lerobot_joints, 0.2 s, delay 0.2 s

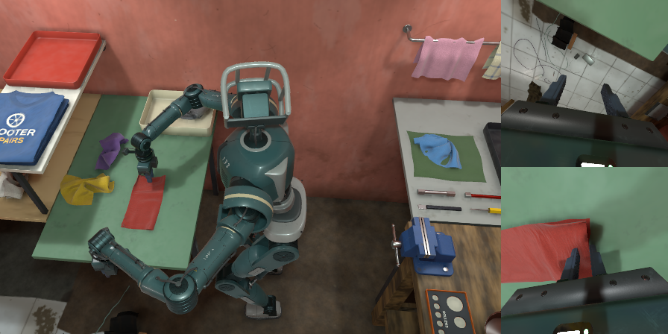R joints 72 33 -85 89 78 -80 53, 491 -125 814, 0 9 -100, 4 -99 -9, 20. L joints 105 65 -106 98 95 -86 -48, 458 361 942, 0 0 -100, -98 -18 0, 66. Torso joints 362. Base. Camera -42 918 2274, 6 -61 -79, -100 -8 -1
{"right_j1.pos": 72.0, "right_j2.pos": 33.0, "right_j3.pos": -85.3, "right_j4.pos": 89.1, "right_j5.pos": 77.8, "right_j6.pos": -80.1, "right_j7.pos": 53.3, "right_grip.pos": 18, "left_j1.pos": 104.7, "left_j2.pos": 65.5, "left_j3.pos": -106.4, "left_j4.pos": 98.5, "left_j5.pos": 95.4, "left_j6.pos": -86.0, "left_j7.pos": -47.9, "left_grip.pos": 60, "t1.pos": 361.8, "forward.pos": 0.0, "left.pos": 0.0, "turn_left.pos": 0.0}

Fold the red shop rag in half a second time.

{"right_j1.pos": 70.8, "right_j2.pos": 33.7, "right_j3.pos": -84.3, "right_j4.pos": 89.3, "right_j5.pos": 78.6, "right_j6.pos": -78.2, "right_j7.pos": 52.7, "right_grip.pos": 12, "left_j1.pos": 104.7, "left_j2.pos": 65.4, "left_j3.pos": -106.4, "left_j4.pos": 98.5, "left_j5.pos": 95.5, "left_j6.pos": -86.0, "left_j7.pos": -47.9, "left_grip.pos": 60, "t1.pos": 361.6, "forward.pos": 0.2, "left.pos": 0.0, "turn_left.pos": 0.0}
